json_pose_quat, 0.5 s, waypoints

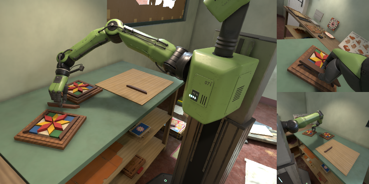R 471 -493 83, 2 10 -99, 74 67 8, 5, tips 15 32 124, 16 59 126, 7 45 63, -10 43 56. Base. Camera 667 291 572, -58 -67 -47, -78 61 9
{"arm": {"position": [0.471, -0.493, 0.083], "rotation": [0.013, -0.403, -0.914, -0.050], "gripper": 0.005, "thumb": [0.015, 0.032, 0.124], "index": [0.016, 0.059, 0.126], "middle": [0.007, 0.045, 0.063], "ring": [-0.010, 0.043, 0.056]}, "base": [0.000, 0.000, 0.000]}

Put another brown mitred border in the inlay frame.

{"arm": {"position": [0.472, -0.490, 0.074], "rotation": [0.014, -0.410, -0.911, -0.041], "gripper": 0.000, "thumb": [0.016, 0.040, 0.122], "index": [0.017, 0.051, 0.122], "ring": [-0.010, 0.042, 0.056]}}
